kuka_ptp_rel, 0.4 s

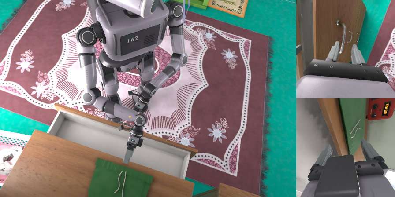R joints 46 20 -54 74 -11 -88 -5, 615 -289 895, 58 -61 -54, 38 -39 84, 94. L joints 32 4 -72 83 -150 46 -71, 380 -148 788, 27 -65 -71, -52 53 -67, 40. Torso joints 421. Camera 866 -427 2121, -37 28 -89, 46 88 9

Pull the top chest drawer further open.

L: PTP_REL {A1 0.16, A2 -0.91, A3 -0.33, A4 -1.92, A5 0.09, A6 -1.06, A7 -0.50}
